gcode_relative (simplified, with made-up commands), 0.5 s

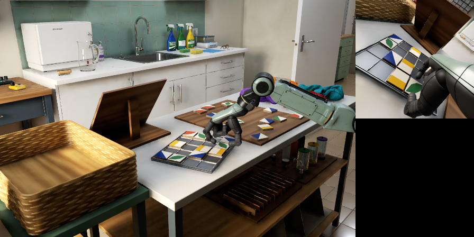R 434 352 17, -4 7 -100, 85 53 0, 29, tips 22 23 129, 22 88 131, 8 54 76, -14 51 68. Base. Camera -402 1028 488, 82 -48 -32, -51 -86 -2

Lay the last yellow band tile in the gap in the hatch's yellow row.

G91 G1 X10.5 Y-58.3 Z38.9 A-1.0 B-0.5 C10.2 S31.3
M100 (thumb) 0.0 -0.2 1.0
M100 (index) 0.0 0.5 1.0
M100 (middle) 0.0 -1.2 9.1
M100 (ring) 0.1 -1.6 9.2
